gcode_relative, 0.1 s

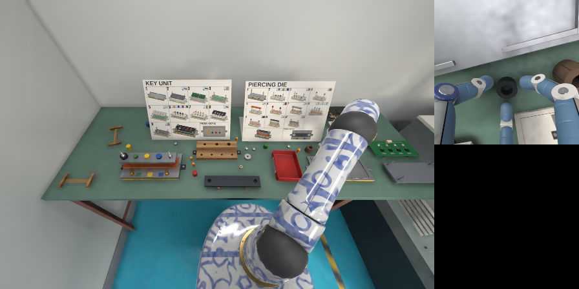R 513 -402 20, -1 0 -100, 70 71 -1, 42, tips 0 -29 146, 25 14 146, -25 14 146. Base. Camera 15 151 688, 61 0 -79, 0 -100 0

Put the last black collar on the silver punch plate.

G91 G1 X0.2 Y0.2 Z-1.0 A0.0 B0.0 C0.0 S36.8
M100 (index) -1.1 -0.2 0.3
